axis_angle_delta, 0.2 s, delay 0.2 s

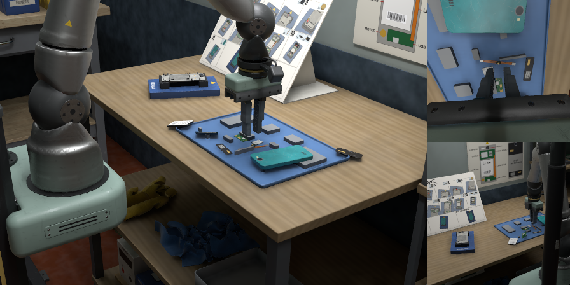R 399 -140 48, 0 0 -100, -100 6 0, 16. Camera -277 -1045 531, 49 76 -42, 84 -54 0

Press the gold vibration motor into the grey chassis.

position: 0.0 -0.1 -1.4; rotation: -0.02 -0.35 0.94 0.7
